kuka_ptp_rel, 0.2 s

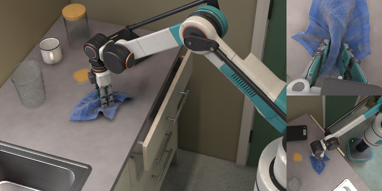R joints 69 57 126 0 90 -59, 308 -710 934, -1 0 -100, -17 -98 0, 31. Torso joints 178. Camera 853 493 2198, -37 -62 -69, -83 55 -5

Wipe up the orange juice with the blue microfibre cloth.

PTP_REL {A1 0.11, A2 -0.11, A3 0.05, A4 0.12, A5 -0.45, A6 -0.07}
GRIP(20.8)
